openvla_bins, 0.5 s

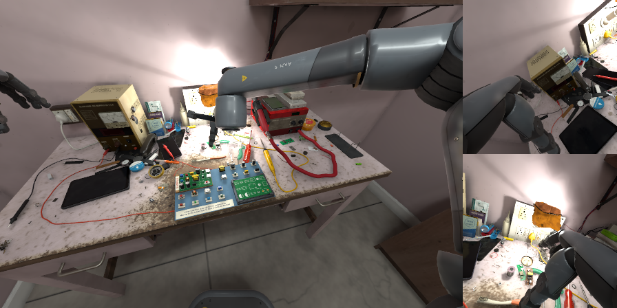R -63 -87 569, -30 49 82, 11 -83 54, 71, tips 18 -13 122, 29 105 124, 6 44 75, -13 40 67. L -500 -96 369, 0 73 68, 21 66 -72, 96, tips 17 13 122, 29 -106 123, 6 -107 125, -18 -107 121. Base. Head 0 43. Camera 465, 0 -73 -68

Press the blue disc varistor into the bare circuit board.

126 164 86 102 140 93 123 128 144 125 127 117 129 128 128 128 128 128 128 128 128 128 128 128 128 255 128 128 128 128 128 128 128 128 128 128 128 128 128 128 128 128 128
